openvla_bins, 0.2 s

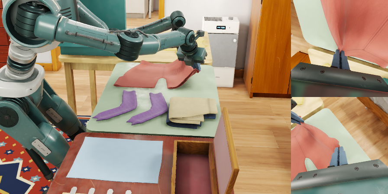R 218 -122 1624, 33 52 79, 87 16 -47, 3. L 171 -190 1835, 14 73 67, -99 8 12, 4. Base. Camera 1414, 0 -90 -43

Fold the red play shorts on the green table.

116 113 122 126 119 121 5 121 119 124 128 132 119 4 128 128 128
